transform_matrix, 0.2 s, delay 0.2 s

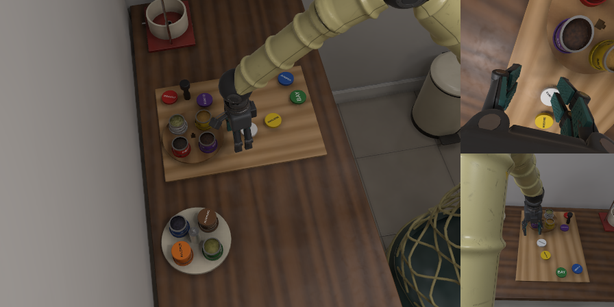R 687 -513 81, 0 1 -100, -13 -99 -1, 64. Base. Camera 974 215 1341, -16 -47 -87, -91 41 -5
matrix: 0.991 -0.133 0.001 0.687 -0.133 -0.991 0.007 -0.513 0.000 -0.007 -1.000 0.081; gripper: 0.064
base: 0.000 0.000 0.000

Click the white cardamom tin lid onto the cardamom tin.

matrix: 0.970 -0.241 -0.007 0.642 -0.241 -0.971 -0.002 -0.553 -0.006 0.004 -1.000 0.053
